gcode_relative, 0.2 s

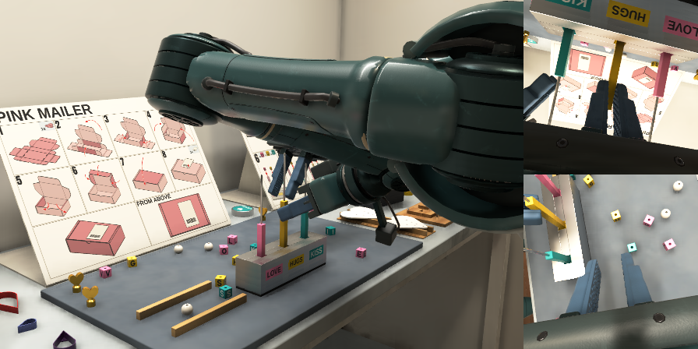R 493 -77 124, -1 56 -83, 100 1 0, 25. L 411 10 120, 87 1 -49, -1 100 0, 8. Base. Camera -101 686 370, 63 -75 -22, -76 -65 1

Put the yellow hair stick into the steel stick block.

T2 G91 G1 X0.0 Y-0.1 Z-3.8 A0.0 B0.0 C0.0 S5.0
